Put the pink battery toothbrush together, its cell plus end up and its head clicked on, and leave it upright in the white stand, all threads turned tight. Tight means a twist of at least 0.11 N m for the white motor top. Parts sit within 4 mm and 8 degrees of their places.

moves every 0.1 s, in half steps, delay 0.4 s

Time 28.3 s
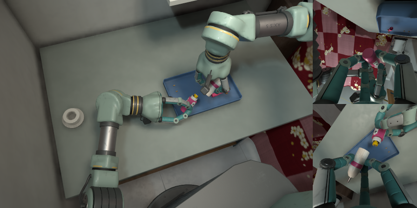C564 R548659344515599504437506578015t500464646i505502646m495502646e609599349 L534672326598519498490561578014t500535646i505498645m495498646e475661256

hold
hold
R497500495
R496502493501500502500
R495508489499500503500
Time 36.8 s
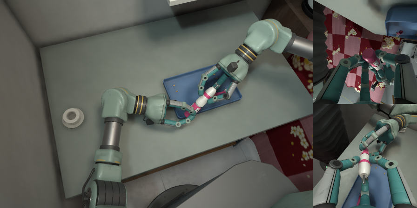C564 R547664337440562449468540586024t500480647i518509646m483511647e644625332 L536673324598520492494561579014t500535646i504498645m495498646e476659258

R498498496419586431500t500509496i489495495m511491494 L500498496505494506500
R498498496419586431500t500510496i488494494m513491494 L500498496507494505500
R499498498419586431500t500509496i489495495m511491494 L502498495507494505500
R501496497419586431500t500510496i488495494m512491494 L502496495506494504500
R501496497419586431500t500511495i486494493m513490493 L502496495504494504500
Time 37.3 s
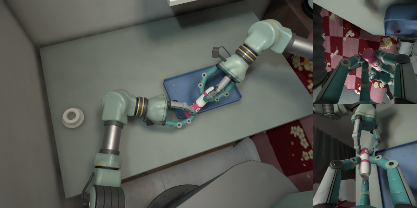C564 R547664336440562449540578548023t500481647i517509646m483511647e645625332 L536673324597523497489558581014t500535646i504498645m495498646e475662255

R500496496419586431500 L500496496504494504500
R498496496419586431500 L500498496507494505500
R498498496418586429500 L500498496507494505500
R499498498418586429500 L500498496506494504500
R499498498418586429500 L500498496504494504500
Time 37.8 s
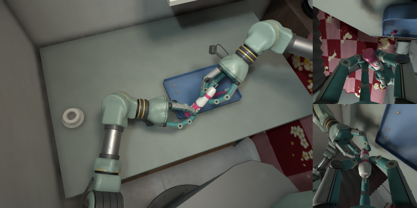C564 R548664336440562450579556475023t500481646i517509646m484511646e645624332 L536673323596526501484555582014t500535646i504498645m495498646e475664252

R499496498419586431500 L500496496504494504500
R501496497419586431500 L500496496505494506500
R500496496419586431500 L502496495507494505500
R500498496419586431500t500510496i488496495m511490494 L502498495506494504500
R498496496418586429500m512490494 L500498496506494504500
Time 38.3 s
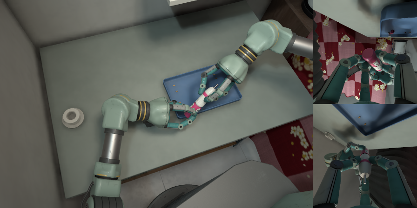C564 R547665336440562450554485417023t500481646i517509646m484511646e645623333 L536673323595529506479551584014t500535646i504498645m495498646e474666249

R499498498418586429500t500511495i486495493m514489492 L500498496506494504500
R499498498418586429500 L501496497507494505500
R501498497419586431500i487495494 L500498496505494506500
R501496497419586431500 L500496496505494506500
R500496496419586431500 L500498496504494504500
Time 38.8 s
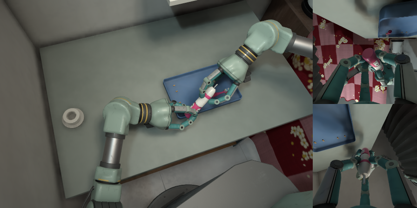C564 R547664336440563450481428433023t500481647i517509646m483511647e645622333 L537673323594532512474546585014t500535646i504498645m495498646e475667247

R498496496419586431500 L500498496506494504500
R499498498419586431500 L500498496506494504500m529517473
R499498498420584433500 L500498496507494505500
R501498497430572441500 L501498497504494504500
R501496497446558453500 L501498497504496503500
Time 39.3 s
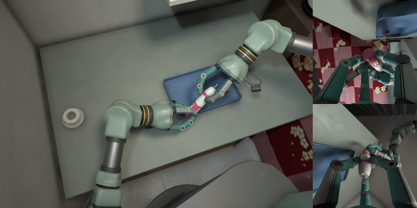C564 R547665336441563450424435509023t500481646i517509646m483511646e645621333 L537673323592535517468542585013t500535646i503497645m495498646e475669244

R501496497466534472500
R499496498484518486500
hold
hold
R500496496
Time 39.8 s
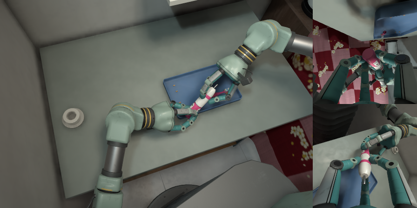C564 R547665336441562449430492571023t500481646i517509646m483511646e645621334 L537674323590537522464538585013t500535646i503498645m495498646e475670243

L500496496
Rt500506498i493497498m508495497
Rt500499500i500499500m501500500
Rt500498500i501501500m499501500
Rt500497500i502501500m498501500 Lt500473489
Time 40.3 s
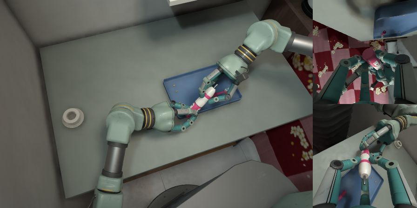C564 R547665336441562449432495573023t500481646i517509646m483511646e645621334 L537674323590537522464538585014t500535646i503498645m495498646e475670243

Rt500497499i503502499m497501499
hold
Ri501501500
Rt500499500
R499498498508492507500 Lt500473490
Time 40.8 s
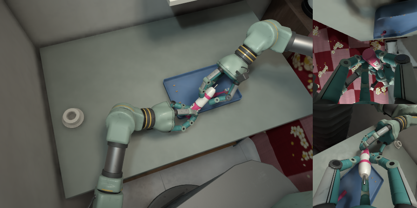C564 R547665336441562449432495573029t500477647i519511646m481512647e645621334 L537674323590537522464538585014t500535646i503498645m495498646e475670242

R499498498520478517500
R498498496539458534500i501501500
R498496496558438549500m499500500
R500496496571424563500
R501496497578418568500
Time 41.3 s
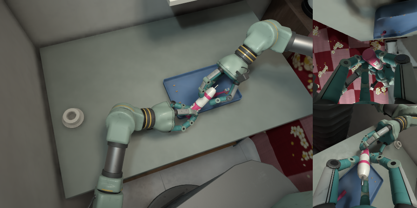C564 R547665336441562449429490570032t500476646i520512646m479513646e645621334 L537674323590537522464538585014t500535646i503497645m495498646e475670242

R501498497581416569500
R499498498584414570500
R498498496584414570500
R498496496582412571500
R500496496581412569500
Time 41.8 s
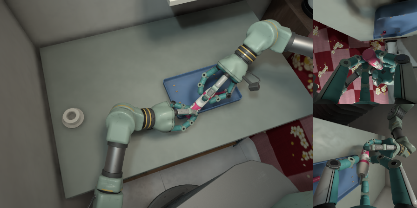C564 R547665336440562449426433504033t500476646i521512646m478513646e645622333 L537674323590537522464538585013t500535646i503497644m495498646e475670242

R500496496581412569500
R498498496582414571500
R498498496582414571500
R499498498582414571500
R501496497584414570500
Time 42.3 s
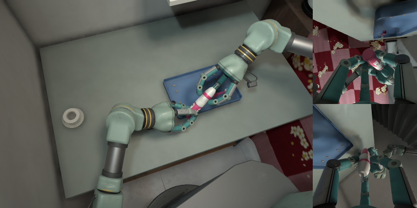C564 R547665336441562449486430430033t500476646i521512646m478513646e644623333 L537673323590537522464538585013t500535646i503497644m495498646e475670242

R501496497582414571500
R500496496582414571500
R498498496582414571500
R498498496584414570500
R499498498584414570500
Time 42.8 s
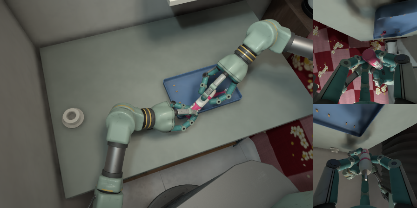C564 R547665336441563449553483417034t500476646i521513646m478513646e644624333 L537674323590537522464538585013t500535646i503497644m495498646e475670243

R499496498584412570500
R501496497582412571500
R500496496582412571500
R500498496582414571500
R500498496582414571500
